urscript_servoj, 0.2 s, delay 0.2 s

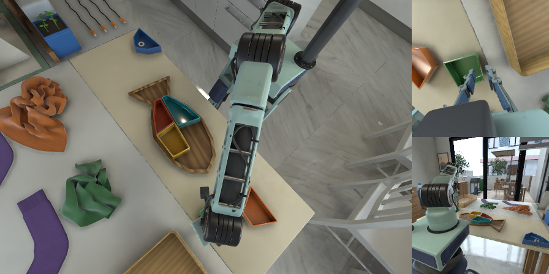R joints -23 65 18 53 -19 65 -41, 602 341 870, 1 -1 -100, 99 -16 1, 30. Torso joints 372. Base. Camera 652 284 1576, -32 -23 -92, -76 65 10
servoj([-0.4022, 1.1323, 0.3228, 0.9214, -0.3346, 1.1307, -0.7181])
rq_move(200)
set_torso([0.372])
set_base([0.000, 0.000, 0.0000])

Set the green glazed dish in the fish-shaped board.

servoj([-0.4069, 1.1839, 0.3143, 0.9120, -0.3406, 1.0877, -0.7157])
